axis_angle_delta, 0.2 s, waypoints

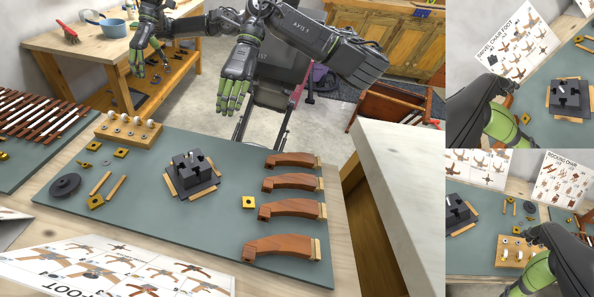R 390 -367 1034, -4 25 -97, 98 -18 -9, 96, tips 15 -12 123, 21 106 124, 4 106 125, -13 107 122, -28 104 102. L 493 -35 1070, 0 0 -100, -100 0 0, 96, tips 15 12 123, 21 -106 124, 4 -106 125, -13 -107 122, -28 -104 102. Base. Camera 965 128 1385, -66 -23 -72, -40 91 7

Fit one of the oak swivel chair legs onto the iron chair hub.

right position: 2.8 3.4 -1.3; rotation: -0.84 -0.54 -0.04 1.6
left position: 0.0 0.0 0.0; rotation: -0.83 -0.55 -0.07 0.1
base: -0.1 0.0 0.0
